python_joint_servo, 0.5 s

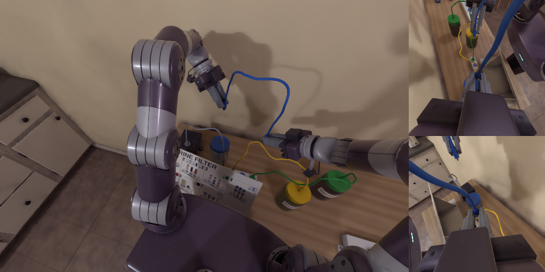R joints 2 -1 20 125 -98 -49 46, 400 -31 351, 32 74 -59, 92 -40 -1, 12. L joints 15 30 1 83 -145 -95 48, 445 163 403, -24 -66 -71, -93 35 -1, 12. Torso joints 803. Base. Camera 8 32 828, 53 25 -81, 42 -91 0
right.servo_j([0.031, -0.019, 0.354, 2.184, -1.706, -0.862, 0.802])
right.gripper.move(0.012)
left.servo_j([0.268, 0.531, 0.014, 1.440, -2.535, -1.656, 0.831])
left.gripper.move(0.012)
torso.move(0.803)
base.move(0.000, 0.000, 0.000)

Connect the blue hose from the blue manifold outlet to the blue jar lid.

right.servo_j([0.080, 0.102, 0.609, 2.181, -1.393, -0.920, 0.408])
right.gripper.move(0.000)
left.servo_j([0.279, 0.588, 0.091, 1.485, -2.522, -1.498, 0.746])
left.gripper.move(0.000)
